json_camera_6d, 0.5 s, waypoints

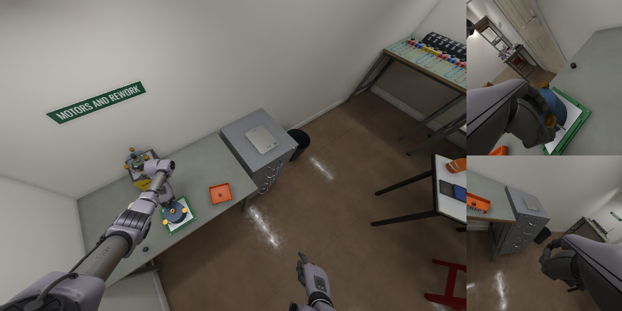R 261 452 632, 0 50 86, 31 -82 48, 0, tips 32 78 94, 26 110 121, 5 41 64, -11 37 59, -27 36 54. L -361 244 903, 0 49 87, -27 -84 48, 33, tips 15 -23 125, 23 -71 125, 5 -71 125, -11 -40 66, -27 -38 59. Base. Camera 1019, 0 -50 -87
{"right": {"position": [0.261, 0.452, 0.632], "rotation": [-0.951, -0.264, 0.158, 0.308, -0.823, 0.477], "gripper": 0.000, "thumb": [0.032, 0.078, 0.094], "index": [0.026, 0.110, 0.121], "middle": [0.005, 0.041, 0.064], "ring": [-0.011, 0.037, 0.059], "little": [-0.027, 0.036, 0.054]}, "left": {"position": [-0.361, 0.244, 0.903], "rotation": [-0.962, 0.239, -0.131, -0.272, -0.836, 0.477], "gripper": 0.033, "thumb": [0.015, -0.023, 0.125], "index": [0.023, -0.071, 0.125], "middle": [0.005, -0.071, 0.125], "ring": [-0.011, -0.040, 0.066], "little": [-0.027, -0.038, 0.059]}, "base": [0.000, 0.000, 0.000]}

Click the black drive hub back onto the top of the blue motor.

{"right": {"position": [0.260, 0.452, 0.632], "rotation": [-0.951, -0.264, 0.158, 0.308, -0.823, 0.477], "gripper": 0.000, "thumb": [0.032, 0.078, 0.094], "index": [0.027, 0.110, 0.121], "middle": [0.005, 0.040, 0.064], "ring": [-0.011, 0.038, 0.058], "little": [-0.027, 0.036, 0.054]}, "left": {"position": [-0.400, 0.303, 0.847], "rotation": [-0.612, 0.687, -0.391, -0.791, -0.534, 0.299], "gripper": 0.033, "thumb": [0.015, -0.023, 0.124], "index": [0.023, -0.071, 0.125], "middle": [0.005, -0.071, 0.125], "ring": [-0.011, -0.040, 0.066], "little": [-0.027, -0.038, 0.059]}, "base": [0.000, 0.000, 0.000]}
